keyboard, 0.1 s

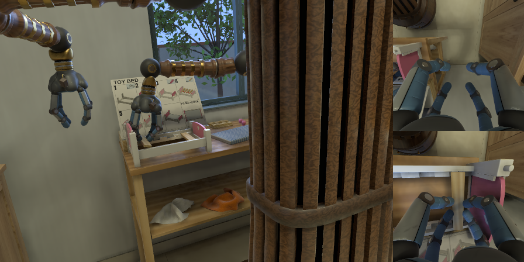R -246 298 1072, -20 97 -10, -90 -15 41, 33, tips 0 -28 176, 24 4 176, 4 25 176, -26 -5 176. L -459 180 948, 0 100 0, -42 0 -91, 61, tips 0 40 178, 40 0 179, 0 -41 179, -40 0 178. Base. Camera 1144, -2 26 97, 100 8 0

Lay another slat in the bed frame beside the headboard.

R> f3 w1 x15 L> x1
